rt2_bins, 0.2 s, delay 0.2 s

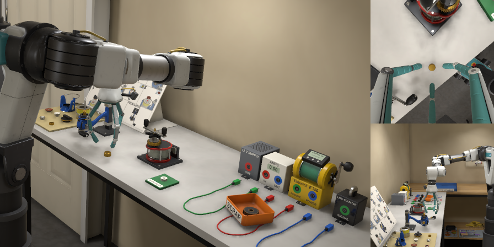R 520 80 58, -1 0 -100, -100 -3 1, 65, tips 0 -39 199, 34 20 200, -34 19 199. Base. Camera -752 -937 715, 82 46 -33, 52 -85 9

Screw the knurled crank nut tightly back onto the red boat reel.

0 128 128 128 128 128 128 160 128 128 128 128 128 128 128 128 128 128 128 128
